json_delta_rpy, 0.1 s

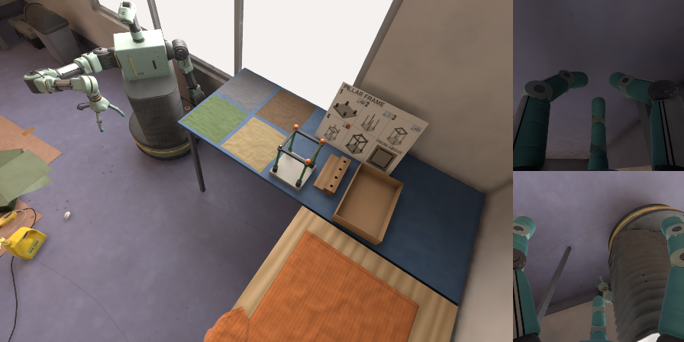R 384 -258 726, 0 0 -100, -93 38 -1, 142, tips 0 -82 147, 71 41 147, -71 41 147. L 272 440 62, 22 22 -95, -95 27 -15, 30, tips 0 23 146, 20 -11 147, -20 -11 147. Base. Camera 1595 139 1875, -48 22 -85, 31 95 7

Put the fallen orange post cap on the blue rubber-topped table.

{"right": {"position": {"x": -0.8, "y": -2.4, "z": -0.5}}, "left": {"position": {"x": -0.1, "y": -0.2, "z": 1.7}}, "base": {"forward": 3.3, "left": 2.6, "turn_left": 0.1}}
